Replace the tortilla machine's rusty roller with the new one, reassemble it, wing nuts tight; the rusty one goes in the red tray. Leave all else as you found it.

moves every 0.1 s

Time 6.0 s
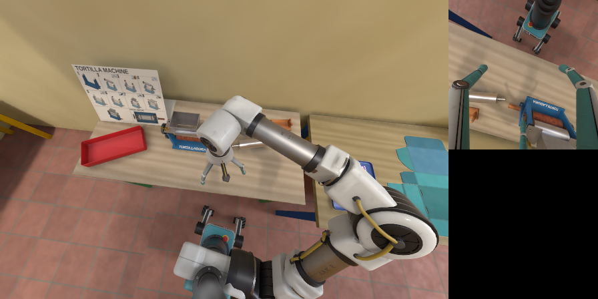C569 R497649291500600500404500528175t500404700i583548700m417548700e574577245

R499499499
R498497499
R498491498e502498501
R498484497501500500500e501492499
R498476497e500485497
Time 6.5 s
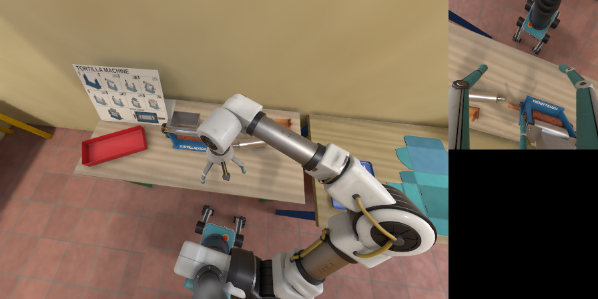C569 R498648292500600500404500528175t500404700i583548700m417548700e575578247

R498469496e498480496
R498464498501500499500e497477495
R498464499e496476495
R498465499e496476495
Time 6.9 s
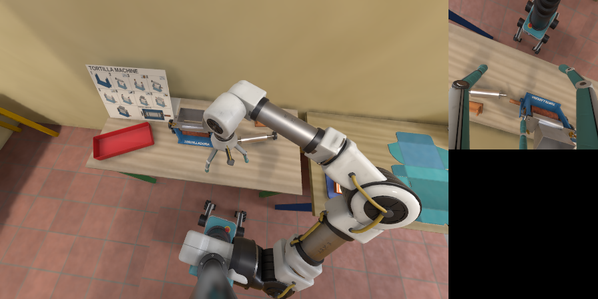C569 R501648305500600501404500528175t500404700i583548700m417548700e577581258

R499468499e497477495
R499471500e498478495
R499472500e498478495
R499473500e498478496
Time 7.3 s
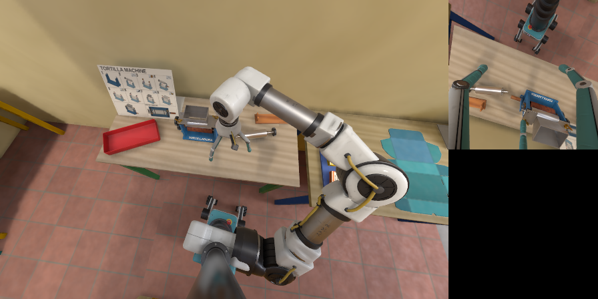C569 R505649316500600501404500528175t500404700i583548700m417548700e579583268

R499473500e498477496
R499471500500500500500e498477496
R499473500e498478497
R499472500e498478498
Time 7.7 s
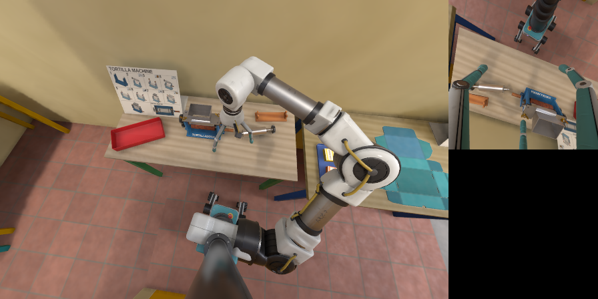C569 R508650327500600501404500528175t500404700i583548700m417548700e581586276

R499472500e498478498
R499473500499500500500e498478499
R499473501e499479500
R499476501e500480501
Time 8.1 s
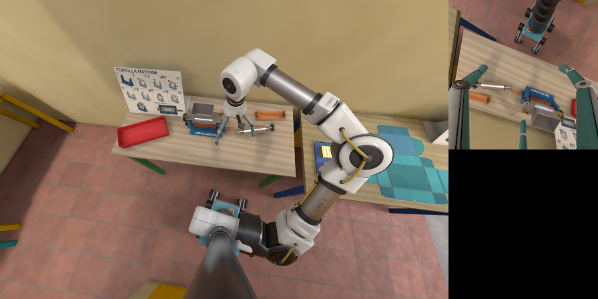C569 R510651335500600500404500528175t500404700i583548700m417548700e583588284

R499481501e501483502
R499488501e502490503
Re502497504
hold
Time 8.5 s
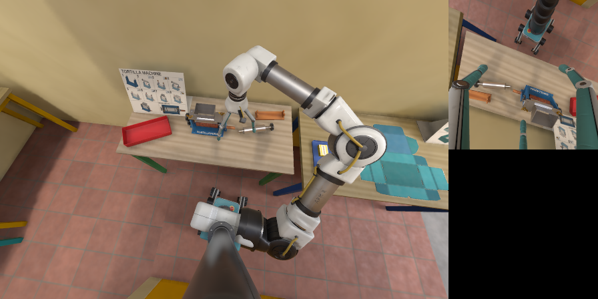C569 R512654341500600500404500528175t500404700i583548700m417548700e585590290

hold
hold
hold
B500502500
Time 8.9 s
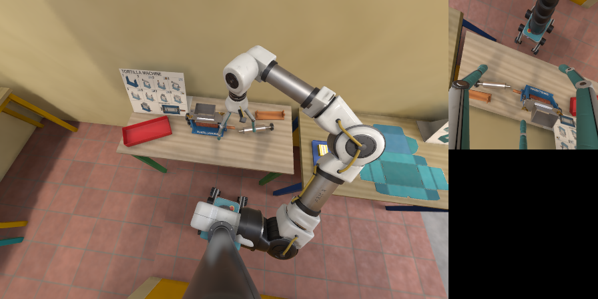C569 R512654341500600500404500528175t500404700i583548700m417548700e585591291

B501508500
B501517501
B501528502
B502537502
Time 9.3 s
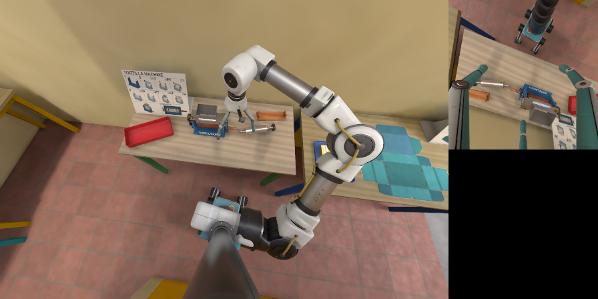C569 R510654342499600500404499528175t500404700i583548700m417548700e580591292

B503545502
B503552503
B503558503
B504563503
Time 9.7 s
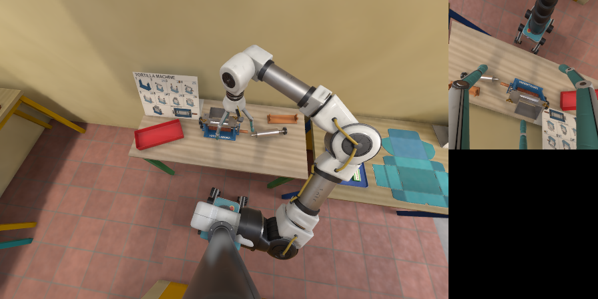C569 R509654342500600500404500528175t500404700i583548700m417548700e580591292

B504566504
B504569504
B504571504
B504572504
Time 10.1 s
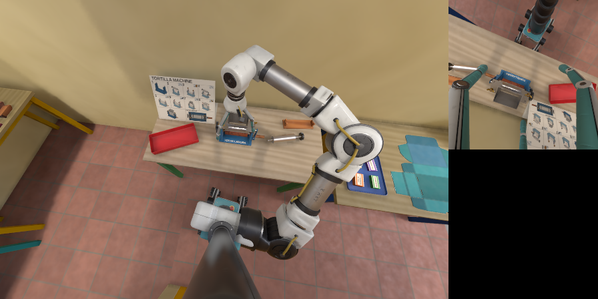C569 R511654342500600500404500528175t500404700i583548700m417548700e582591291

B503571504
B504569504
B504566503
B504561503
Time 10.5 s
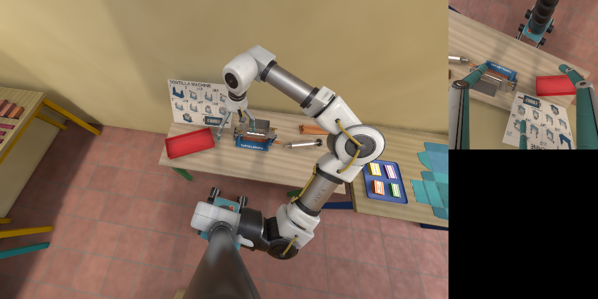C569 R512654341500600500404500528175t500404700i583548700m417548700e585591290

B503555503
B503548503
B502540502
B501532502
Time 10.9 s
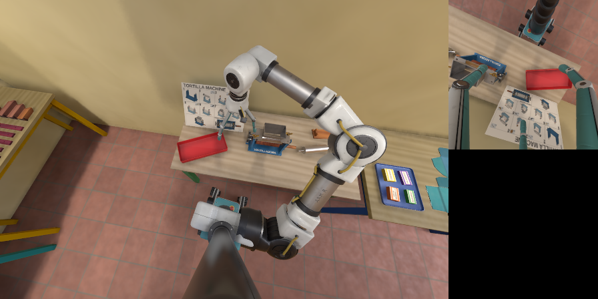C569 R513654341500600500404500528175t500404700i583548700m417548700e587591290

B501523502
B501514501
hold
hold
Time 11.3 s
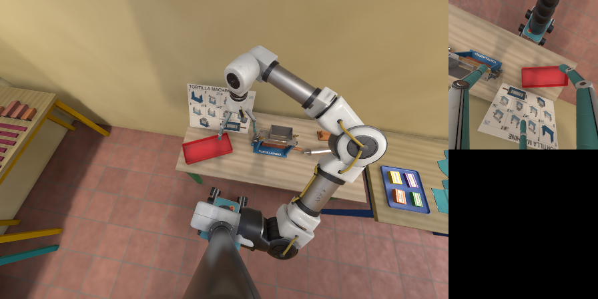C569 R514654341501600500404501528175t500404700i583548700m417548700e588591289

hold
hold
hold
hold
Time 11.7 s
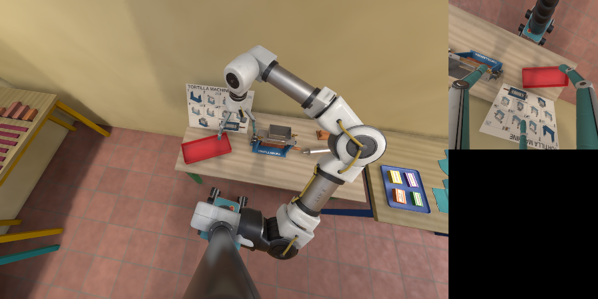C569 R512653341500600500404500528175t500404700i583548700m417548700e585591290

Rt500503502i499499501m501499501 B500500500
Rt500536512i484492507m515491507
Rt500584514i453477514m545473514
Rt500623497i423462511m574456511
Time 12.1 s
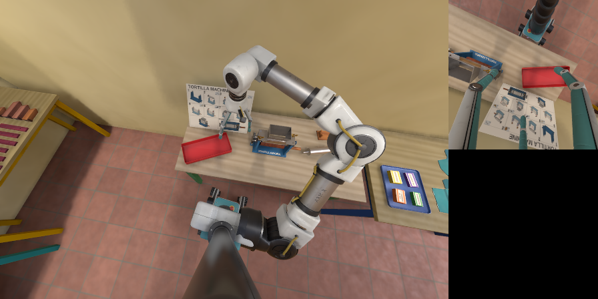C569 R512654341500600500404500528127t500444712i566539707m433538707e585591290

Rt500634462i432467505m565462505
Rt500587462i457479499m541476499
Rt500536478i486494499m513492499
Rt500507494i498499500m502499500
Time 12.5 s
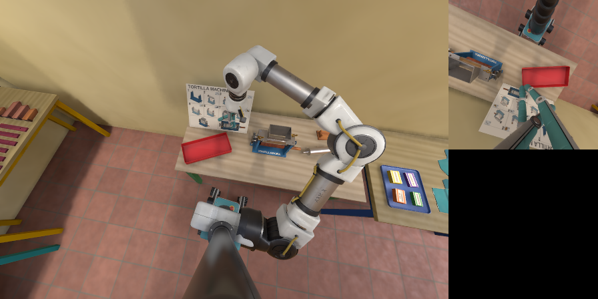C569 R512653341500600500404500528045t500574678i501509713m496499713e585591290

Rt500492506i496495494m502501495
Rt500463518i503496474m499503477
Rt500442521i505496449m493507449
Rt500444514i513501441m491510442
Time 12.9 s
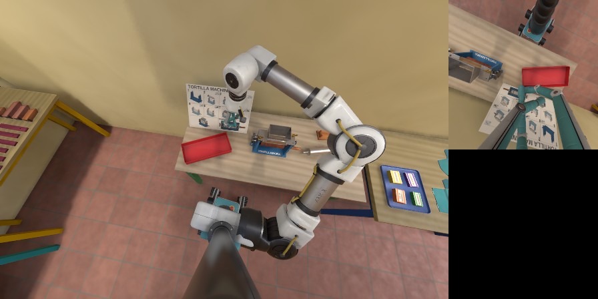C569 R512653341500600500404500528020t500539695i500506688m500495686e585591290

Ri513502460m488512465
Ri505505479m495508485
Rt500489501i504502494m495504495
Rt500493500m497502495
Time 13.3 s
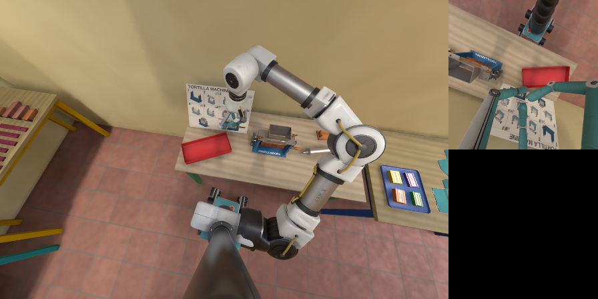C569 R512653341500600500404500528010t500505700i513508648m487507650e585591290

R500497500500499499500
R504489501500494497500
R512482505499488495500
R528481511500483493500
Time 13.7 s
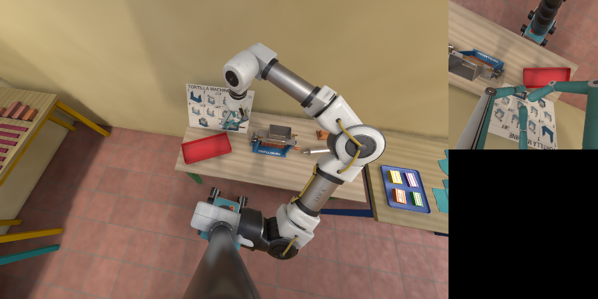C569 R514651342502600500403502523008t500500700i514508646m486508646e584590290

R544487517500478491500
R557497521500474489500
R562508522500470487500
R561521522501467485500
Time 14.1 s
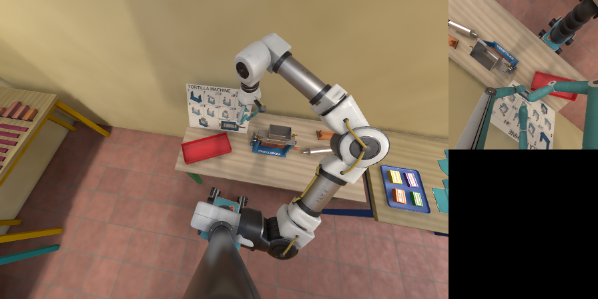C569 R530649348512599502401512497008t500500700i514508646m486508646e588592289

R555533520502466484500
R548546516504465485500
R540555512506466486500
R531563508507468487500e533521493
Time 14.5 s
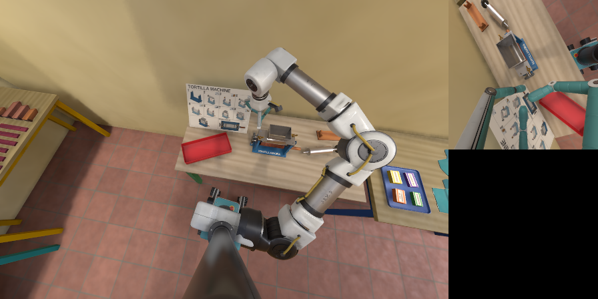C569 R548662355525596512412528462008t500500700i514508646m486508646e597597288

R523567505507470489500e529522494
R515571502507472490500
R510570501506475491500
R505564499505479492500
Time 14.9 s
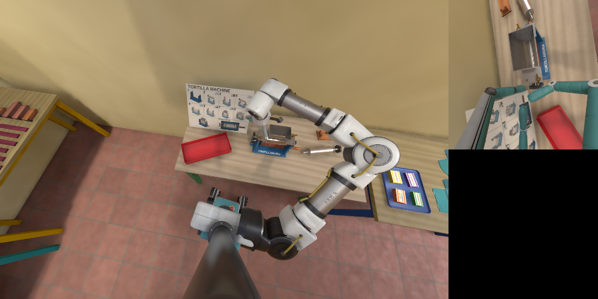C569 R555683357530591528431541440008t500500700i514508646m486508646e605604287

R502553498504484494500
R499539498503489497500
R499525499
R499514499
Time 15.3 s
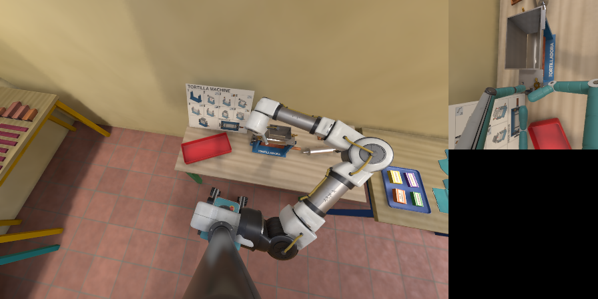C569 R556698358530588536443547433008t500500700i514508646m486508646e608609289

R498507499500500500500
R498503499
hold
hold
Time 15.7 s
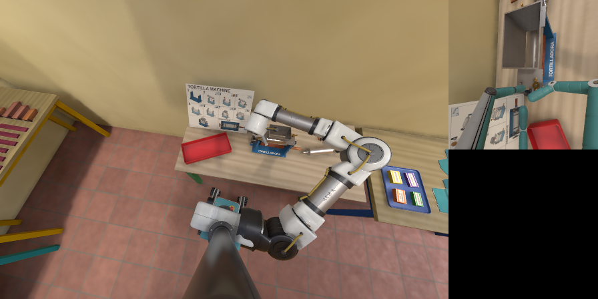C569 R555700358530588536443547432008t500500700i514508646m486508646e608610289

hold
hold
hold
R498498499
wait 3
R496504497
R495510496e497502504
R495517496
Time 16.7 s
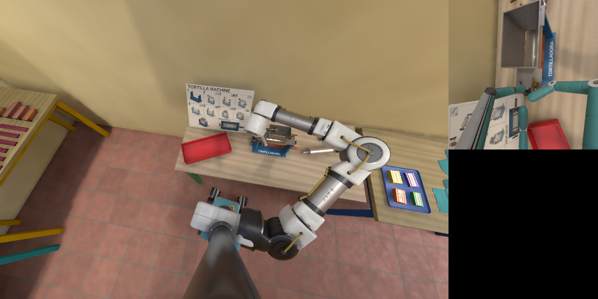C569 R555701357530588536443547433008t500500700i514508646m486508646e607611290

R497519497
R498518498
R497513499
R492507497
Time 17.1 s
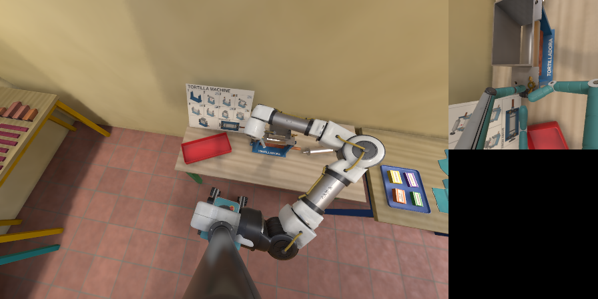C569 R554707357530588536443547433008t500500700i514508646m486508646e606613292

R488503495
R486500491
R488499488
R492499486
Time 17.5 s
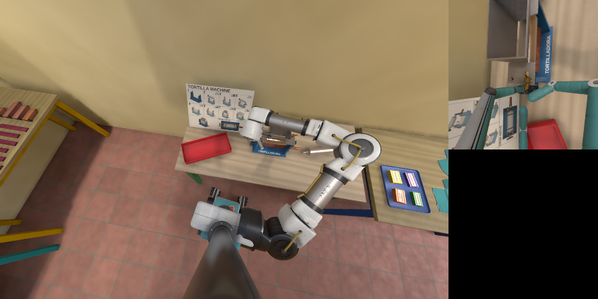C569 R551708355530588536443547433009t500499700i514508646m486508646e605613294

R495499485
Rt500503499
Rt500504499
hold
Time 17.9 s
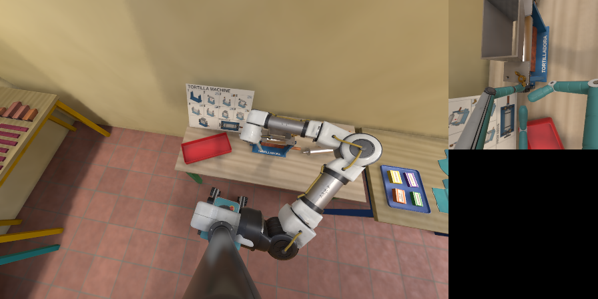C569 R550708352530588536443547433010t500498700i514508646m486508646e605612293

R499499498t500504499
Rt500504498
hold
hold
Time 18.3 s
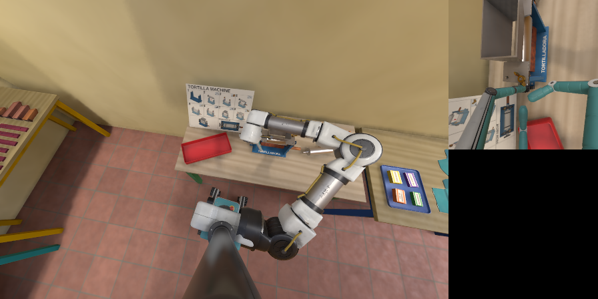C569 R550708351530588536443547432009t500501699i514508646m486508646e605612293

R504499494
R510499491t500501500
R520498489
R526497493e522501479
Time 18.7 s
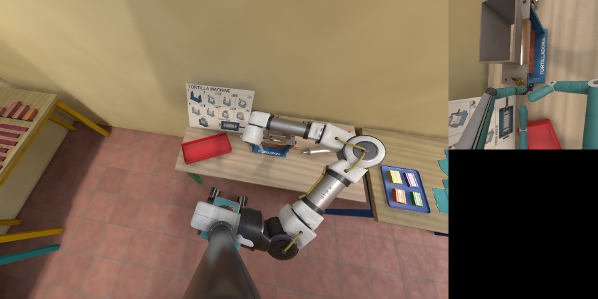C569 R553708349530588536443547432010t500503698i514508646m486508646e608612291

R526498506t500498501
R520498520t500497501
R503498529500500499500t500496502
R486499529t500493503
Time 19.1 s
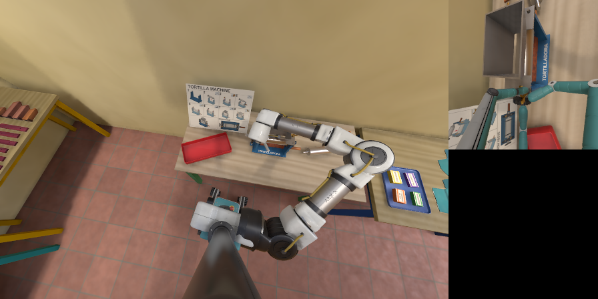C569 R560708353530588536443547432014t500508696i514508646m486508646e611613288

R470499517t500490504
R464500499t500493502
R472498478e489493506
R488497467e503492493
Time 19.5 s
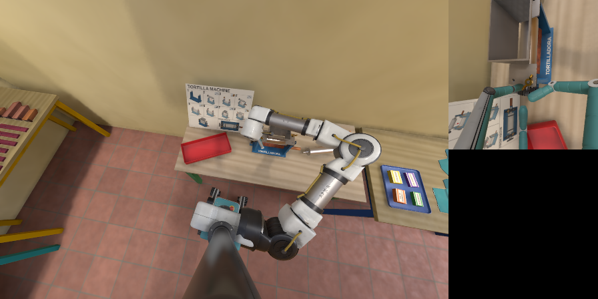C569 R551708355531588536443547432012t500494702i514508646m486508646e604612293

R510498470t500504499e519495481
R527499480t500505498e528501475
R532499500t500506498
R528499517t500505498
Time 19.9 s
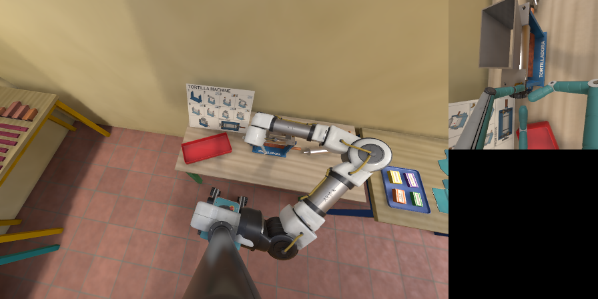C569 R557708348530588537444547432009t500500699i514508646m486508646e611612288

R510499530
R491499533t500498501
R474499521t500494503
R464500505t500493503
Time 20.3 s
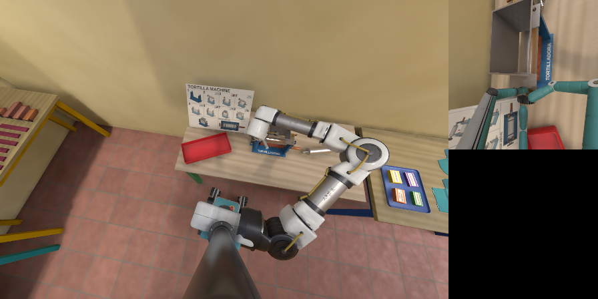C569 R557707357531588536443547432012t500506697i514508646m486508646e608613291

R469500486t500492504e485494510
R482500471t500499501e497493498
R505498467e515494483
R523498475t500504499
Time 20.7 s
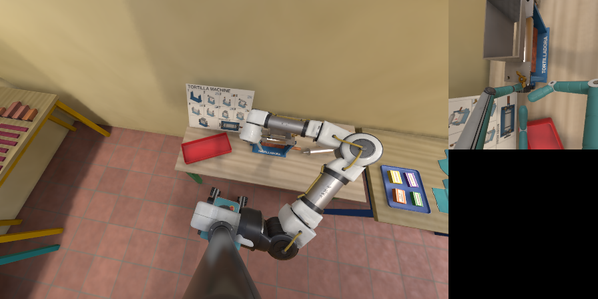C569 R551707350530588536444547432012t500494702i514508646m486508646e605611292

R532498495t500505498
R530499513t500505498
R515499528
R496500534t500498500
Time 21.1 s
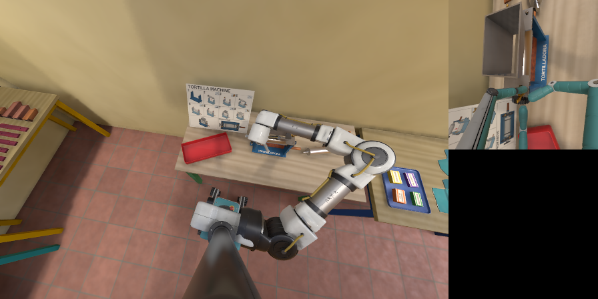C569 R560707352530588536443547432012t500505698i514508646m486508646e612613287

R478499525t500495501
R465499509t500495501e475497521
R467498488t500497501e482493512
R477498472e494492501
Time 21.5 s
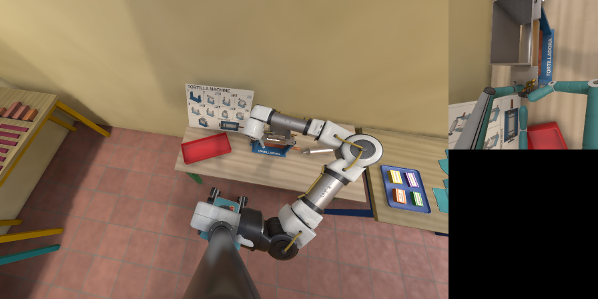C569 R553707356530588536443547432010t500497700i514508646m486508646e604612293

R499498468e512495487
R518498473t500505499e524500478
R530499490t500506498e529504476
R532499508e524506481
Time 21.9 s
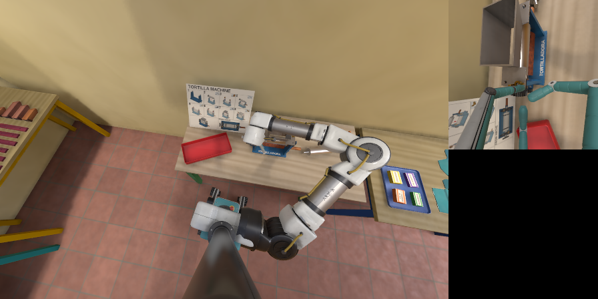C569 R555707348530588537444547432009t500500700i514508646m486508646e610611288

R519499523t500502499
R501499531
R483499524t500495502
R472499513t500494503
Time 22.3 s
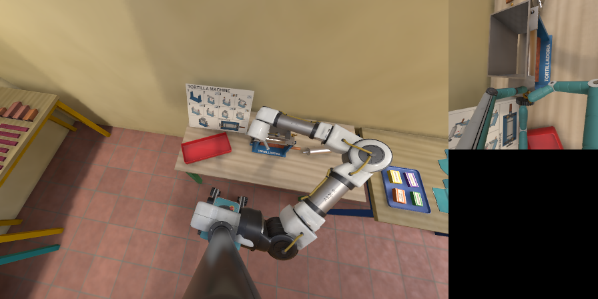C569 R558707355530588536443547432010t500503698i514508646m486508646e609612290

R473499504t500496502
hold
hold
Rt500503499
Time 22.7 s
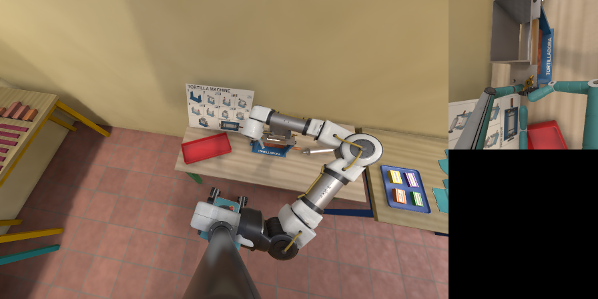C569 R553707356531588536443547432011t500497701i514508646m486508646e605612293

Rt500504499
Rt500504498
Rt500505498
Rt500505498
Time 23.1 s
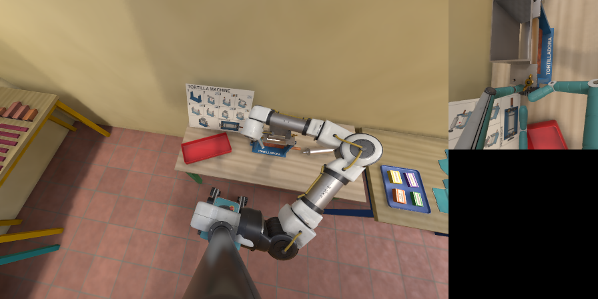C569 R552707356530588536444547432010t500498700i514508646m486508646e605612293

R497499498
R494499491t500505498
R490499484
R495498477
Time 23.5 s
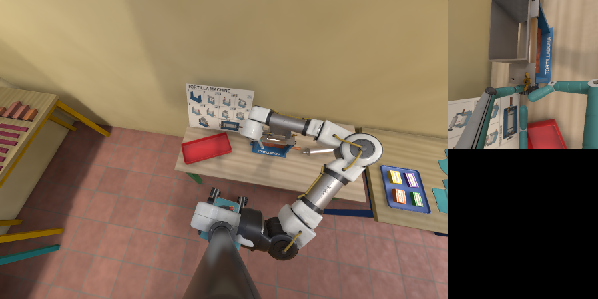C569 R551707354530588536444547432009t500499700i514508646m486508646e604612293

R504498475
R516498482
R523499492t500503499
R520499499e516502486
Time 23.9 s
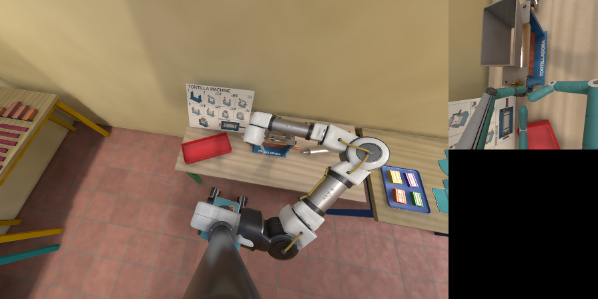C569 R554707349530588537444547432010t500503699i514508646m486508646e609612289

Rt500499500
Rt500497501
Rt500495502
Rt500495502
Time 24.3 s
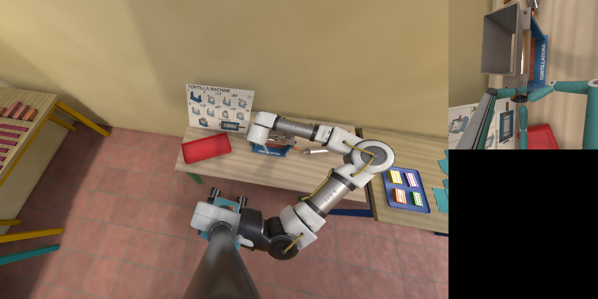C569 R558707349530588536444547432011t500505698i514508646m486508646e611612287

Rt500494502
Rt500494502
hold
R499499501t500494503
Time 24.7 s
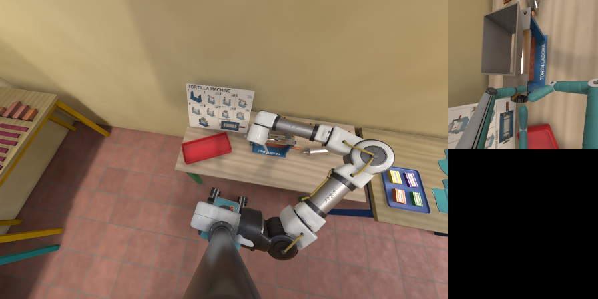C569 R558707349530588536444547432010t500503698i514508646m486508646e611612287

R503499507t500493503
R507499515
R502499522t500494502
R493499525
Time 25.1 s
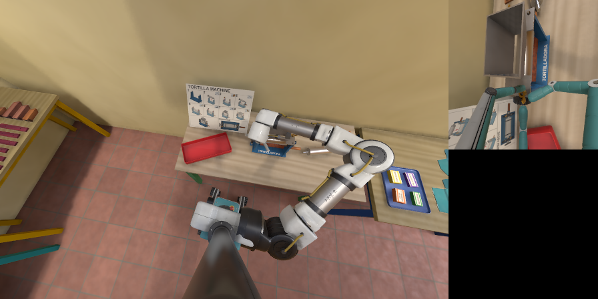C569 R559707353530588536443547432010t500497701i514508646m486508646e611613288

R481499516t500501499
R475498506t500504499
R479499499t500504499
R487499497
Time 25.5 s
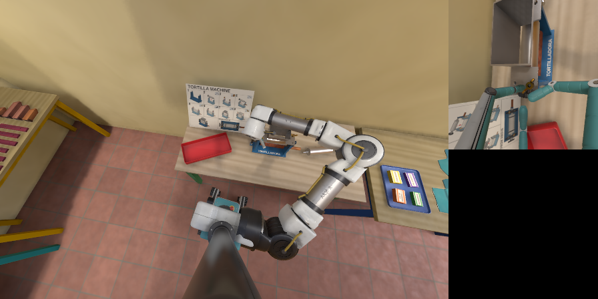C569 R554707356531588536444547432009t500499700i514508646m486508646e606613293

hold
hold
hold
hold
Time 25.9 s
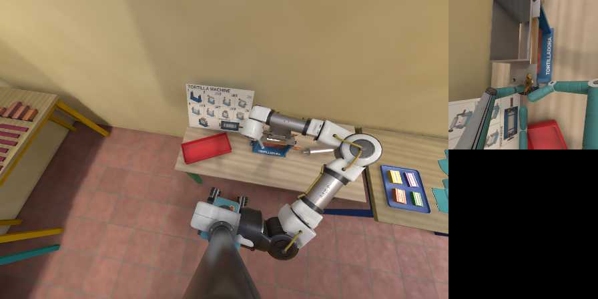C569 R552707356530588536444547432008t500500700i514508646m486508646e605613293

R499497499
R499488499
R499477499500498500500e504490490
R504464499500490500500e516487477
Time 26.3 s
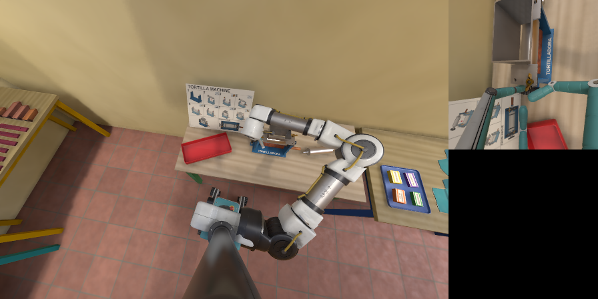C569 R552705356530588536444547432008t500500700i514508646m486508646e605611292

R511457497500480500500e530490463
R523456495500471500500e547499448
R536461494500467500500e557510437
R550471494500466500500
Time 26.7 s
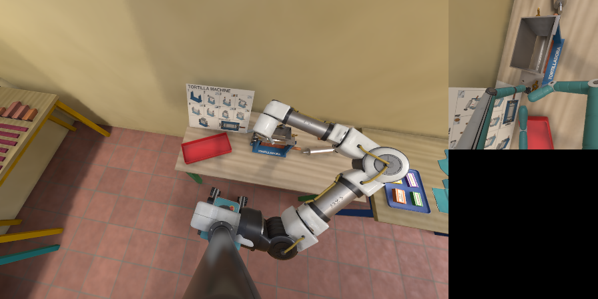C569 R558692355520588542463547420008t500500700i514508646m486508646e617609278

R560481494500467500500
R565490493500468500500
R567495493500469500500
R568497494501469500500
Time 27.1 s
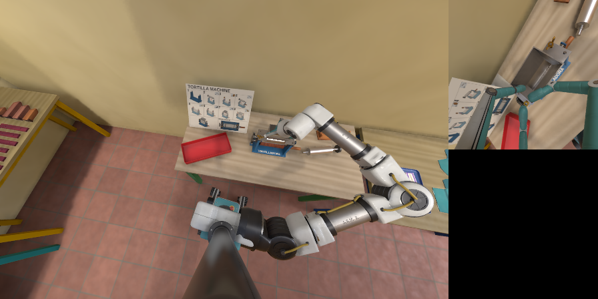C569 R576687354503589546492546412008t500500700i514508646m486508646e634621256

R568499494501469499500e527541440
R568501494501470499500
R565504495501471499500
R556511496501470500500
